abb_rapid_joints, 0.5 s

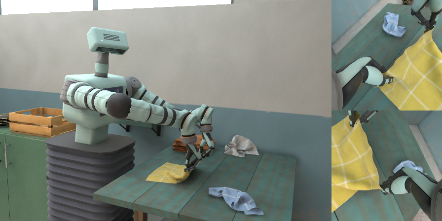R joints 87 43 -85 83 106 -79 63, 534 -110 885, -42 -15 -89, 85 29 -45, 0, tips 11 40 104, 19 41 105, 3 37 105. L joints 58 28 -35 81 89 -110 72, 536 81 883, -45 -11 -89, -88 23 42, 0, tips 12 -37 104, 18 -42 105, 3 -38 104. Torso joints 246. Base. Camera 919 -1264 1324, -38 91 -16, 92 39 3
T_ROB_R: MoveAbsJ [86.9,43.4,-84.8,82.8,105.7,-79.2,62.8], vmax, fine, tool0;
T_ROB_R: g_MoveTo 0.0;
T_ROB_R: Set_thumb [10.7,39.6,104.1];
T_ROB_R: Set_index [19.2,40.8,105.1];
T_ROB_R: Set_middle [3.3,36.6,104.5];
T_ROB_L: MoveAbsJ [57.8,27.6,-35.1,81.5,89.3,-109.8,72.3], vmax, fine, tool0;
T_ROB_L: g_MoveTo 0.0;
T_ROB_L: Set_thumb [12.0,-37.5,104.0];
T_ROB_L: Set_index [18.5,-41.7,105.4];
T_ROB_L: Set_middle [3.1,-37.8,104.1];
Set_torso [245.8];
Set_base [0.0,0.0,0.0];

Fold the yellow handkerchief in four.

T_ROB_R: MoveAbsJ [84.1,35.8,-83.8,66.9,107.1,-79.0,53.1], vmax, fine, tool0;
T_ROB_R: Set_thumb [18.6,76.4,79.7];
T_ROB_R: Set_index [13.1,14.1,88.5];
T_ROB_R: Set_middle [5.1,24.9,96.9];
T_ROB_L: MoveAbsJ [61.5,22.4,-35.9,65.8,84.4,-104.4,62.4], vmax, fine, tool0;
T_ROB_L: g_MoveTo 0.6;
T_ROB_L: Set_thumb [18.5,-74.0,79.2];
T_ROB_L: Set_index [13.9,-14.2,88.6];
T_ROB_L: Set_middle [5.2,-26.1,96.4];
